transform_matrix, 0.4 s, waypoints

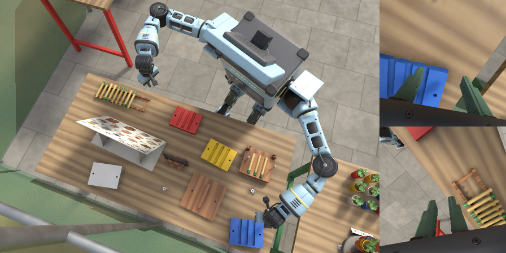R 417 -399 220, 0 0 -100, 100 0 0, 20. L 521 521 82, 1 0 -100, -61 79 -1, 62. Base. Camera 759 293 1540, -22 -25 -94, -69 72 -3
right matrix: -0.004 1.000 -0.004 0.417 1.000 0.004 -0.003 -0.399 -0.003 -0.004 -1.000 0.220; gripper: 0.020
left matrix: -0.791 -0.612 0.013 0.521 -0.612 0.791 -0.005 0.521 -0.008 -0.012 -1.000 0.082; gripper: 0.062
base: 0.000 0.000 0.000

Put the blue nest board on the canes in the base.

right matrix: -0.004 1.000 -0.004 0.417 1.000 0.004 -0.003 -0.398 -0.003 -0.004 -1.000 0.220
left matrix: -0.791 -0.612 0.012 0.521 -0.612 0.791 -0.005 0.521 -0.007 -0.011 -1.000 0.082
base: 0.049 -0.002 0.000
